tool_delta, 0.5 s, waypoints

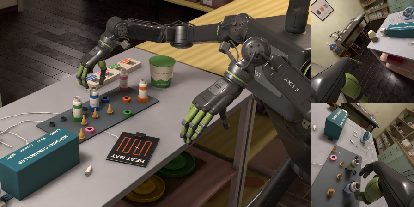R -194 861 1697, -1 100 0, -86 0 -51, 44, tips 15 17 124, 24 76 125, 6 77 125, -10 40 66, -21 39 60. L 148 654 1060, 0 100 0, 90 0 43, 96, tips 15 12 123, 21 -106 124, 4 -106 125, -13 -107 122, -28 -104 102. Base. Camera 1840, 2 48 88, 100 -4 0

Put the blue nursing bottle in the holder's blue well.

R500501548500500500501t500499500i500500500m500500500r500500501l500500499 L500500500500500500500 B500500500
